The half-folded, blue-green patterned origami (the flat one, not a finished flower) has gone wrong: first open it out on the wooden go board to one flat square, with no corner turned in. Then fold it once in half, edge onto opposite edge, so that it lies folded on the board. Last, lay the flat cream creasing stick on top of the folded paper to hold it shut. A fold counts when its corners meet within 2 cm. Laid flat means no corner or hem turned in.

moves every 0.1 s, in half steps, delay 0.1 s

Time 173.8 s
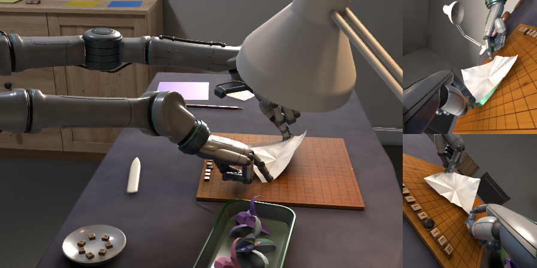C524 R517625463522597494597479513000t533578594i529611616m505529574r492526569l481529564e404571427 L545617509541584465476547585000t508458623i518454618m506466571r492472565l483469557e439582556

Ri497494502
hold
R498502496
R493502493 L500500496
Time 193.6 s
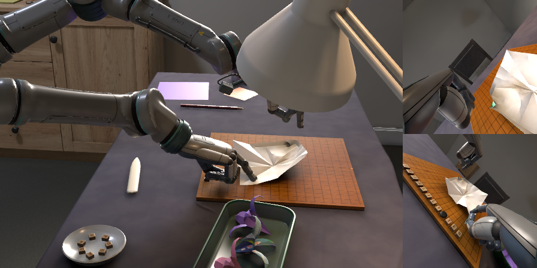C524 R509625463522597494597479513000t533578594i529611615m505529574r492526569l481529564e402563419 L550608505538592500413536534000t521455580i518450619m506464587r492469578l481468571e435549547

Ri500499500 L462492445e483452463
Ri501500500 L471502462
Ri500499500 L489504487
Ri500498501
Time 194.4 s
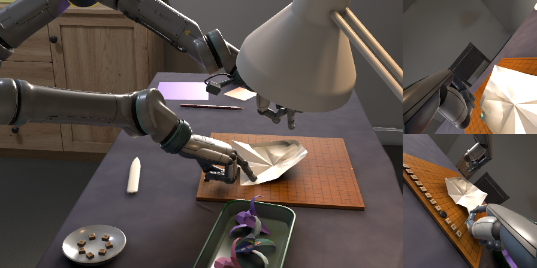C524 R509625463522597494597479513000t533578594i529611615m505529574r492526569l481529564e402563419 L544606497538593500413536534000t521455580i518450619m506464587r492469578l481468571e432540541

Ri499498501 L497528486
Ri500498500 L492556473
Ri500499500 L494562475
Ri500498500 L497550488
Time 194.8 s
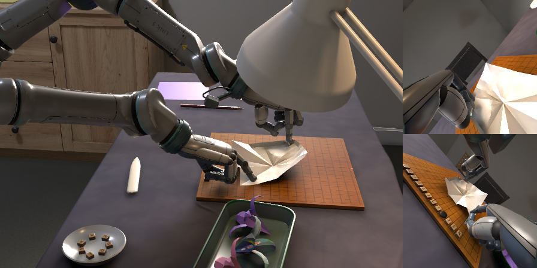C524 R509625463522597494597479513000t533578594i529611615m505529574r492526569l481529564e402563419 L543614493538593500413535534000t521455580i518450619m506464587r492469578l481468571e433542538

L500536500
Ri500497501 L504524504
Ri500497501 L509512509
L513504511
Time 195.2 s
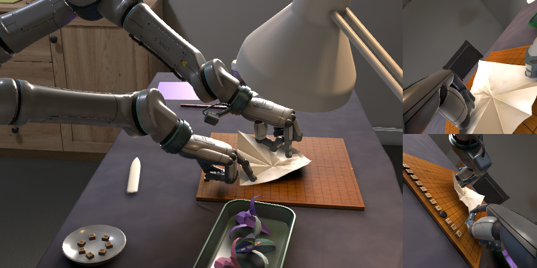C524 R509625463522597494597479513000t533578594i529610615m505529574r492526569l481529564e402563419 L543621493538593500413536534000t521455580i518450619m506464587r492469578l481468571e436547540

Ri500497502 L513502515
L513502515
Ri500497502 L513500515
Ri500499501 L513500513
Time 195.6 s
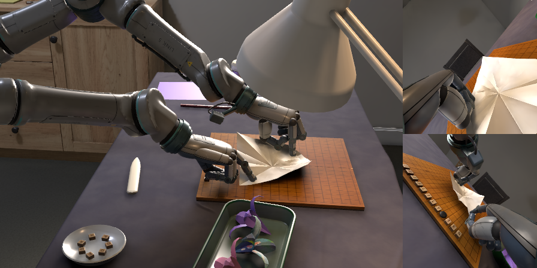C524 R509625463522597494597479513000t533578594i529610616m505529574r492526569l481529564e402563419 L546621496538593500413536534000t521455580i518450619m506464587r492469578l481468571e437548539

hold
L504500502
Ri500499500
hold
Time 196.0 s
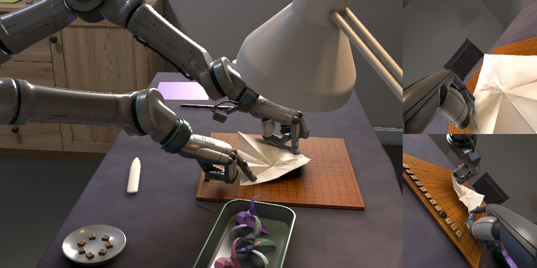C524 R509625463522597494597479513000t533578594i529610616m505529574r492526569l481529564e402563419 L547621497538593500413536534000t521455580i518450619m506464587r492469578l481468571e437548538

hold
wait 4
L494496498
L488492495
Ri500498501 L484492499
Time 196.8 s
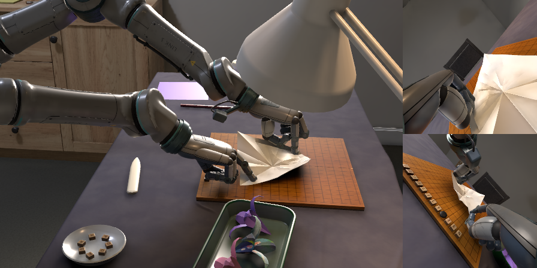C524 R509625463522597494597479513000t533578594i529610616m505529574r492526569l481529564e402563419 L547621497538593500413536534000t521455580i518450619m506464587r492469578l481468571e437548539

L486500505
L493506509
L501510510
L505508510
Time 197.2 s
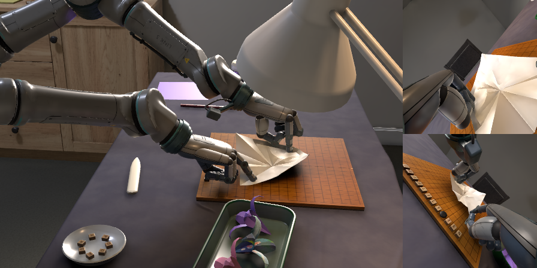C524 R509625463522597494597479513000t533578594i529610616m505529574r492526569l481529564e402563419 L544620498538592500413536534000t521455580i518450619m506464587r492469578l481468571e436548543

L507504511
L505502510
Ri499498500 L505500508
L507500511
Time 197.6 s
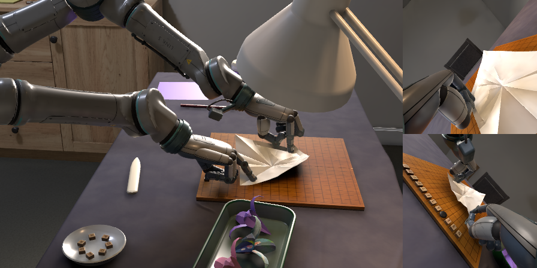C524 R509625463522597494597479513000t533578594i529610616m505529574r492526569l481529564e402563419 L545621500538593500413536534000t521455580i518450619m506464587r492469578l481468571e436548543

L505500510
Ri500497501 L504502506
Ri500496501
hold
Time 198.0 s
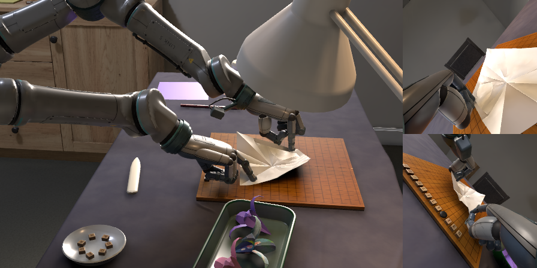C524 R509625463522597494597479513000t533578594i528610615m505529574r492526569l481529564e402563419 L546621502538593500413536534000t521455580i518451619m506464587r492469578l481468571e436548543

hold
Ri500498501
Ri500499501
L500500500
Ri500498501
Ri500497502
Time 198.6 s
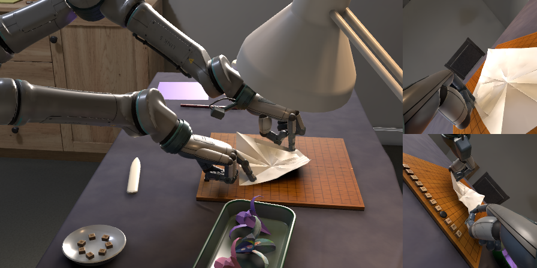C524 R509625463522597494597479513000t533578594i529609615m505529574r492526569l481529564e402563419 L546621502538593500413536534000t521455580i518451619m506464587r492469578l481468571e436548543

hold
Ri500498501
Ri500500501 L502502502
L506502504
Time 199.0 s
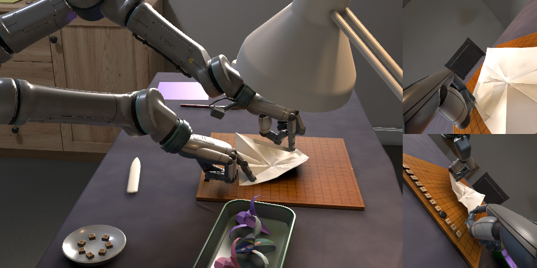C524 R509625463522597494597479513000t533578594i529609616m505529574r492526569l481529564e402563419 L546621502538593500413536534000t521455580i518451619m506464587r492469578l481468571e436548543

Ri500501500 L507500507
Ri500499500 L508500505
Ri500499500 L508502505
hold
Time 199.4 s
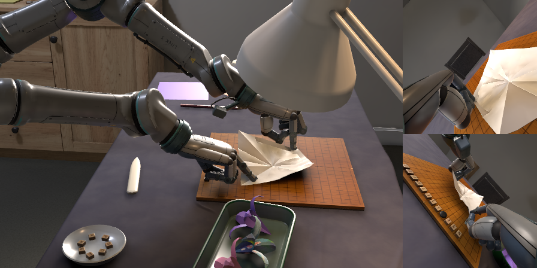C524 R509625463522597494597479513000t533578594i529611616m505529574r492526569l481529564e402563419 L547621503538593500413536534000t521455580i518451619m506464587r492469578l481468571e437548541

Ri500500499 L502504502
Ri500499500
Ri500498501
Ri500497501
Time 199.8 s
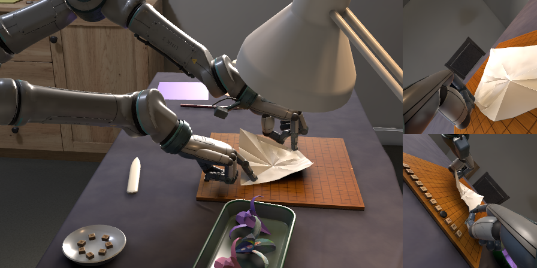C524 R509625463522597494597479513000t533578594i529612615m505529574r492526569l481529564e402564419 L548621503538593500413536534000t521455580i518451619m506464587r492469578l481468571e437549541

Ri500497501 Li500499500
Ri500497501
Ri500497501
Ri499496502
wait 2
R498484498i500497501 L500502500
R496460498
R491440491i500501500 L500502500
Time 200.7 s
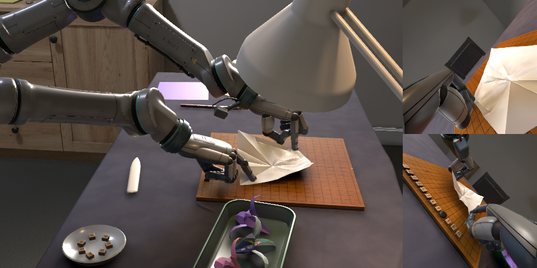C524 R509625463522597494597479513000t533578594i529610616m505529574r492526569l481529564e402563419 L548621503538593500413536534000t521455580i518450619m506464587r492469578l481468571e437549541

R483432483e484462473
R472432474i500502499e477456460
R458434469e468448451 Li500501500
R464454477e473462462
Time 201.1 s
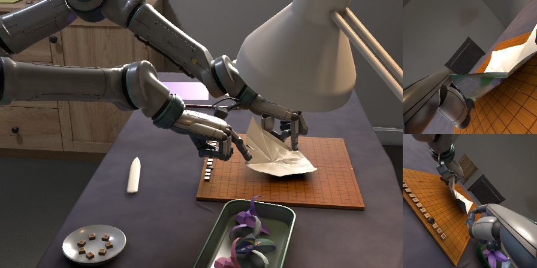C524 R506612461522597494597479513000t533578594i529609616m505529574r492526569l481529564e398554414 L548622503538593500413536534000t521455580i518450619m506464587r492469578l481468571e437549541

R483480491
hold
hold
hold
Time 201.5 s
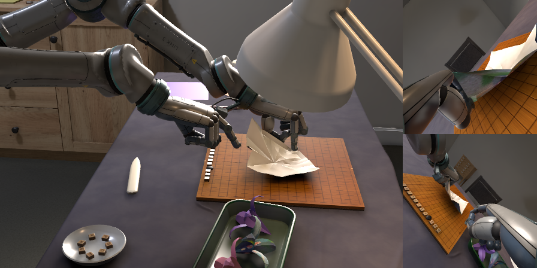C524 R500603457522597494597479513000t533578594i529610615m505529574r492526569l481529564e394549408 L548622503538593500413536534000t521455580i518450619m506464587r492469578l481468571e437549541

hold
Rt502501500i500503499m500501502
Rt511504500i500510495m500507520r500501503l500500502
Rt518513494i499521486m499547548r497525539l496508521
Rt519519486i498523482m499600534r492575547l487537538
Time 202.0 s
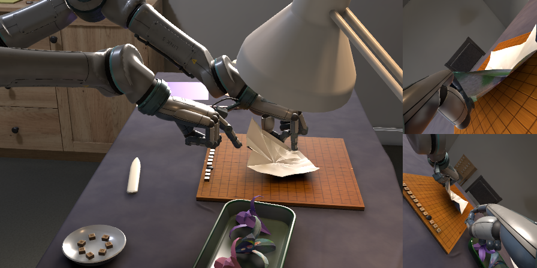C524 R500604457522597494597479513000t536579595i529614614m505530580r492526570l481529564e394549409 L548622503538593500413536534000t521455580i518451619m506464587r492469578l481468571e437549541

Rt513520480i498516486m499608500r492602522l480577523
Rt505514485i499508492m500569481r494586489l483580495
Rt501508490i500505494
Rt498503497i500504496m500509491
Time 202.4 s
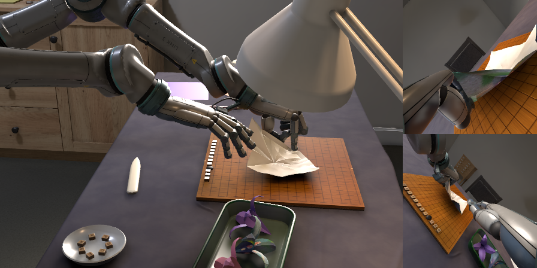C524 R500604457522597494597479513021t557599579i527636597m504633612r484611615l465584602e394549409 L548622503538593500413536534000t521455580i518451619m506464587r492469578l481468571e437549541

Rt499502499m500507493r500508492l500506494
R511506509504498498500t499500501
R530516524508492497500
R541522537510486497500t501499500i500500499
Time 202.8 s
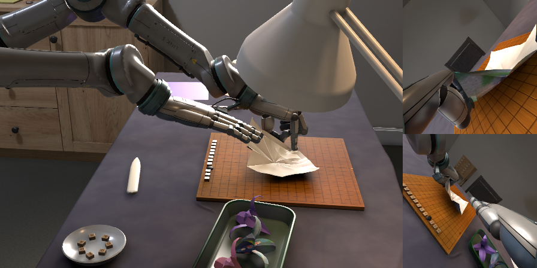C524 R500604457522597495597479513026t556604574i527640592m504649598r483640595l460619582e395550409 L548622503538593500413536534000t521455580i518451619m506464587r492469578l481468571e437549541

R543524540512486495500t499500500i500499500m500501499r500501499
R545532544510490495500t499500500r499500500 Li500499500
R546546552r500499500
R535540545r500499500
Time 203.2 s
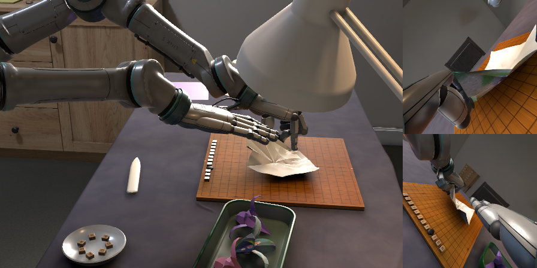C524 R509608465524597504595475520026t556604574i527640592m504650597r483642592l460620581e400560416 L548622503538593500413536534000t521455580i518451619m506464587r492469578l481468571e437549541

R516520521t501500500i500500501
R506504502r500501500
Ri500501500r500500501
Rr500501500
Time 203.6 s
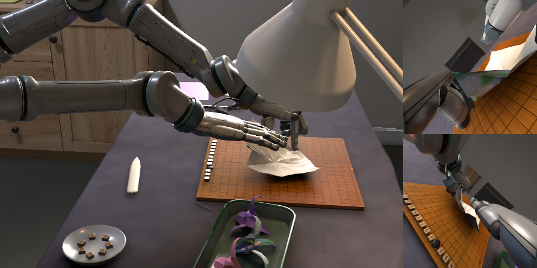C524 R515615471525597505595475520026t556604575i527640593m504650596r482641593l460620581e403567424 L548622503538593500413536534000t521455580i518450619m506464587r492469578l481468571e437549541

hold
hold
R502516500502500494500
R506544502503500488500r500500499e501516490 Li500501500
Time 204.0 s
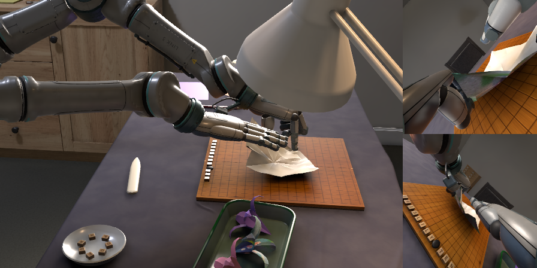C524 R515615472525597505595474520027t556604575i527640592m504650596r482642592l460620581e403567424 L548622503538593500413536534000t521455580i518450619m506464587r492469578l481468571e437549541

R500558500503500488500
R492552497
R486540497
R488534499
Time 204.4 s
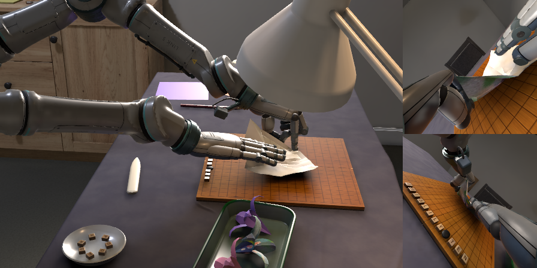C524 R515625471532595507592467520027t556604575i527640592m504651596r482642592l460620581e403569422 L548622503538593500413536534000t521455580i518450619m506464587r492469578l481468571e437549541

R492528499
R494522500
R498514500
hold
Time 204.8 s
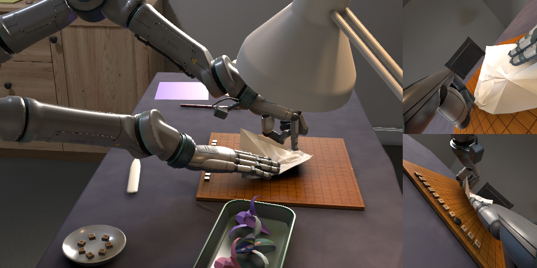C524 R513631471532594507592467519027t556604575i527640592m504651596r482642592l460620581e403569421 L548622503538593500413536534000t521455580i518450619m506464587r492469578l481468571e437549541

R500502500
hold
hold
hold
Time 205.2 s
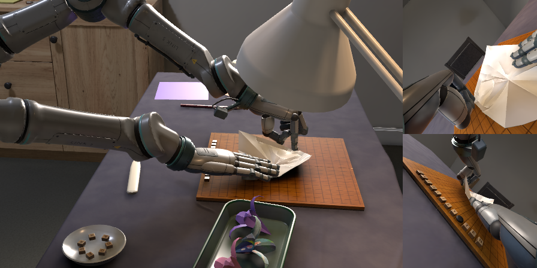C524 R513632471532595507592467520027t556604575i527640592m504651596r482642592l460620581e403570421 L548622503538593500413536534000t521455580i518450619m506464587r492469578l481468571e437549541

R502508498494500498500
R502516498490502495500
R500516500
R500512500498502498500
